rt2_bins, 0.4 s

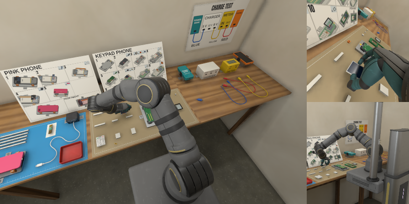R 493 149 37, 22 1 -98, 1 -100 -1, 20, tips 14 17 91, 14 60 92, 5 37 54. Base. Camera 11 134 691, 59 -21 -78, -33 -94 0

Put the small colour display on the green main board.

0 120 66 128 129 108 127 241 128 128 128 128 128 128 128 128 128 128 128 128
